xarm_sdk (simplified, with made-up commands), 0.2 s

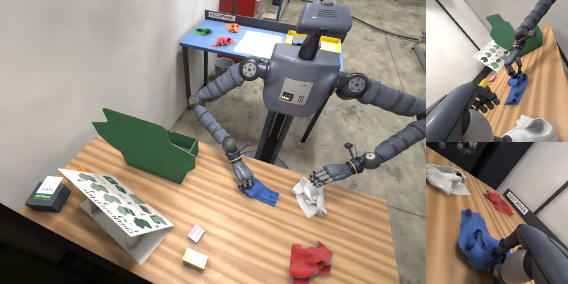R 457 -102 26, 23 25 -94, 63 70 34, 3, tips 16 35 125, 22 53 126, 8 53 127, -12 48 122, -27 49 110. L 381 196 118, 20 -38 -91, -41 80 -42, 56, tips 15 -12 124, 21 -83 125, 4 -83 125, -13 -83 122, -28 -84 109. Base. Camera 1003 -134 962, -62 -18 -76, -30 95 2
right.set_servo_cartesian([456.6, -102.1, 25.6, 160.0, 0.3, 137.9])
right.set_gripper_position(29)
right.move_thumb(15.9, 34.8, 124.8)
right.move_index(21.8, 53.1, 126.4)
right.move_middle(7.7, 53.0, 126.7)
right.move_ring(-12.5, 47.7, 122.2)
right.move_little(-27.3, 48.8, 109.6)
left.set_servo_cartesian([380.7, 195.6, 117.9, -154.8, 0.2, -152.6])
left.set_gripper_position(497)
left.move_thumb(15.1, -11.6, 124.3)
left.move_index(21.3, -82.8, 124.8)
left.move_middle(3.9, -82.7, 125.0)
left.move_ring(-12.6, -82.8, 121.9)
left.move_little(-27.7, -84.5, 109.1)
base.move(0.0, 0.0, 0.0)

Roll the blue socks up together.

right.set_servo_cartesian([457.8, -100.6, 33.9, 166.8, 0.1, 139.2])
right.set_gripper_position(0)
right.move_thumb(20.0, 73.1, 105.7)
right.move_index(18.8, 30.6, 115.3)
right.move_middle(5.2, 38.8, 119.4)
right.move_ring(-12.3, 47.3, 121.8)
left.set_servo_cartesian([381.4, 195.9, 117.6, -154.9, 0.2, -152.6])
left.set_gripper_position(498)
left.move_index(20.9, -83.6, 124.7)
left.move_middle(3.8, -82.5, 125.0)
left.move_little(-27.6, -84.5, 109.1)
